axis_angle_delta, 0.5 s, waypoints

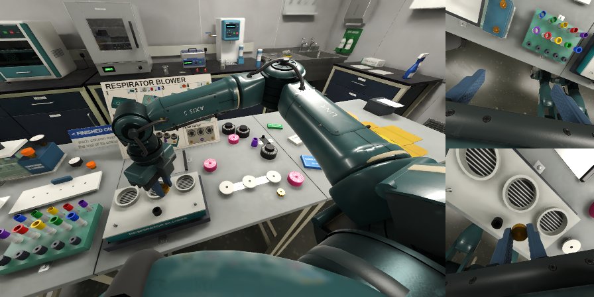R 390 7 123, 0 0 -100, 70 -71 0, 24. L 373 424 265, 0 0 -100, 0 -100 0, 110. Base. Head -26 41. Camera 105 -37 476, 68 -33 -66, -43 -90 0

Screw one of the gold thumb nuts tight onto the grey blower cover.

right position: -1.8 14.0 1.0; rotation: 0.03 -0.01 1.00 15.4; gripper: 1.4
left position: 0.0 0.0 0.0
head: 0.1 0.0
